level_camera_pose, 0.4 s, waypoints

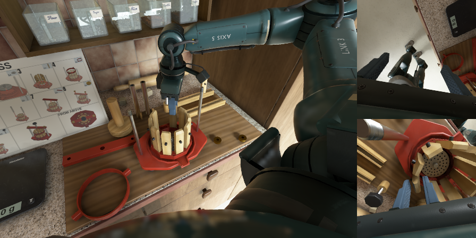R -17 350 408, -1 100 0, -14 0 -99, 26. L -377 166 -54, 0 100 0, 21 0 98, 110. Base. Head -38 45. Camera 1410, 0 70 71, 100 0 0
R496588352499600500486500401026 L406541236500600500521500598110 B500500500 E500500

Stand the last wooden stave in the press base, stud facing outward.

R502577363503600501498501400030
